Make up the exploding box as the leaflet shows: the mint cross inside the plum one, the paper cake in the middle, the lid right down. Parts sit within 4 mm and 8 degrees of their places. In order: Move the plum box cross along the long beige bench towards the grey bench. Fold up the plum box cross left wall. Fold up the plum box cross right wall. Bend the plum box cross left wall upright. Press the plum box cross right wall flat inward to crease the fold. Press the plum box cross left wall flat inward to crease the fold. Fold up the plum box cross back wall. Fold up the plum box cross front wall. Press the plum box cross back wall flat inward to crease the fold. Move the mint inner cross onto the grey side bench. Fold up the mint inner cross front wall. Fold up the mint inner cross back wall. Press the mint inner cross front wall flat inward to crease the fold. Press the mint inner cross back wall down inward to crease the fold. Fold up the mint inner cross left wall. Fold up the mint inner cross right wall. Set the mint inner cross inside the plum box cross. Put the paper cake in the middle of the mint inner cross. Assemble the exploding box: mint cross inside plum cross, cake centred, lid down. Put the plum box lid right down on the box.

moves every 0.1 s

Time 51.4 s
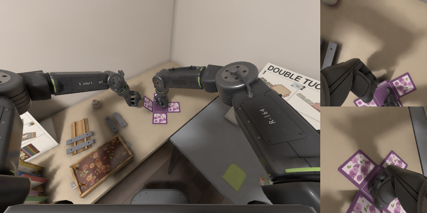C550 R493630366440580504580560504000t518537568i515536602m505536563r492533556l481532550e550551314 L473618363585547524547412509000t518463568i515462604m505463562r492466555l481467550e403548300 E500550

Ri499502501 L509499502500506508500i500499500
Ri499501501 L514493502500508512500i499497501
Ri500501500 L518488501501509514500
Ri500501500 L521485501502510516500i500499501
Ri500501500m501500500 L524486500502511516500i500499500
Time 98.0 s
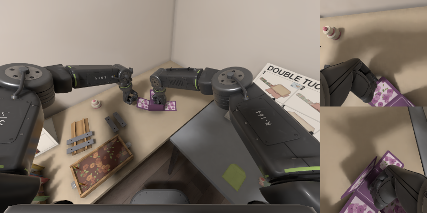C550 R490630367440580507580560501000t518537568i515539604m505536562r492533556l481532550e548555314 L465624368565576501576435496000t518463568i515460604m505464562r492466555l481467550e416548307 E500550

Ri497519503 L518476498504500501500i499497501
L521478498504500501500
L524480499504500501500
L526484498504500500500e513489504
L528487499503500500500e517490505
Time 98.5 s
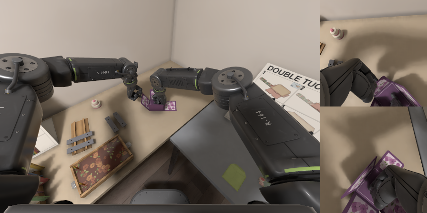C550 R490630367440580507580560501000t518537568i515539604m505536562r492533556l481532550e548555314 L473616368564576505577436493000t518463568i514456605m505464562r492466555l481467550e418542308 E500550

Ri497520503 L529491498i500501500
L530495498501500500500
L530498499i500502499
L526500499i501505498
Ri497521503 L518500499i500503499
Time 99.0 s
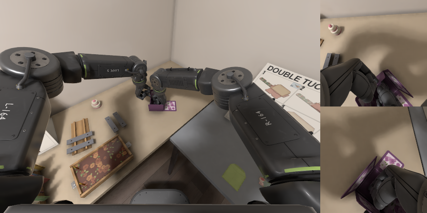C550 R490630367440579507580560501000t518537568i515539604m505536562r492533556l481532550e548555314 L484614368564576507577436492000t518463568i514459605m505464562r492466555l481467550e426541310 E500550

L511498499i500498501
L508494499
R500502498 L506490499i500501500
R500499498t500499500 L502487499i500504499
R500494498i496522503 L498487499i500505499
